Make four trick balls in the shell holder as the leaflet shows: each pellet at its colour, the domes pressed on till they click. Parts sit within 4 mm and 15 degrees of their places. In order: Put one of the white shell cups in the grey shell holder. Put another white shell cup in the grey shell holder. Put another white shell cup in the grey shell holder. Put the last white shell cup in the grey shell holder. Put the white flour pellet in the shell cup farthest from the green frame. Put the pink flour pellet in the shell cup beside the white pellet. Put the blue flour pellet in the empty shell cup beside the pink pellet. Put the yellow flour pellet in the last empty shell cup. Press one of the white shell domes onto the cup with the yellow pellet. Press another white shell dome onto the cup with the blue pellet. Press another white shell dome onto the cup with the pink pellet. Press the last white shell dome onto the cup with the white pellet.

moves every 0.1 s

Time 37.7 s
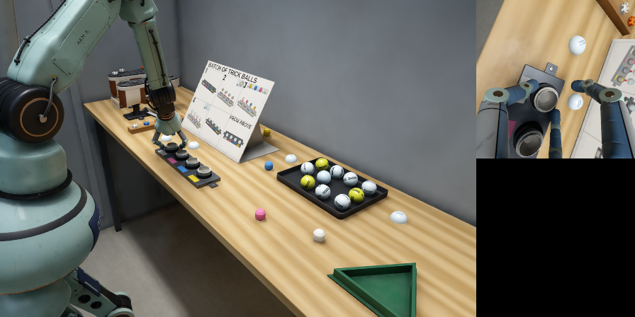C527 R437633550498587550585475547061t500461647i532519646m466519646e426498488

R500482499
R504474490500502501500
R510469480500506501500t500505500i496498500m504498500
R516470469500509501500
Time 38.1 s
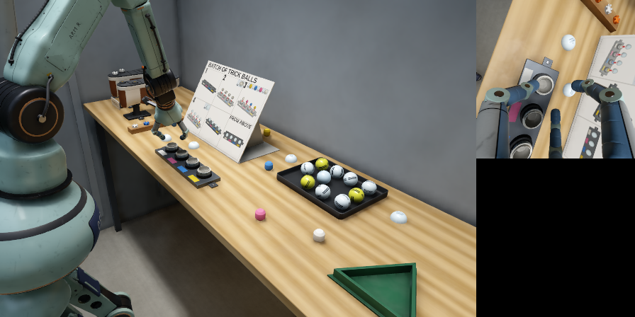C527 R440621545500586550587475542057t500464647i531518646m468518646e423490479

R520474462500511501500t500505500m504498500
R525481458500513501500t500505500i497498500m504498500
R529488457500513501500i497498500m504498500
R533494458500513501500t500503499i496497499m504498499
